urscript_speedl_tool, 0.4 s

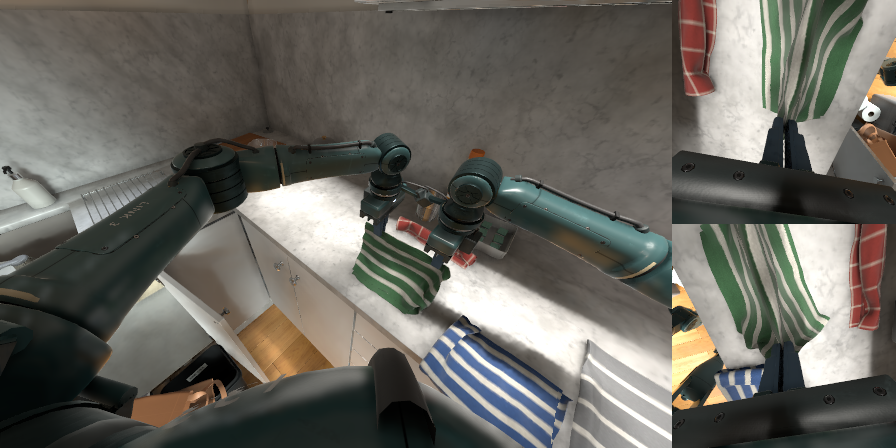R 224 389 310, 6 100 7, 69 -10 72, 2. L 110 390 412, 5 100 8, -68 10 -73, 4. Base. Head 12 42. Camera 1431, 0 67 74, 100 0 0

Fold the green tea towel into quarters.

speedl(in_tool([-0.005, 0.050, -0.088, -0.16, 0.01, 0.00]), a=5) # right
rq_move(247) # right
speedl(in_tool([0.005, -0.054, -0.086, 0.18, -0.01, -0.01]), a=5) # left
rq_move(245) # left
set_base([0.000, 0.000, 0.000])
set_head([0.00, 0.00])
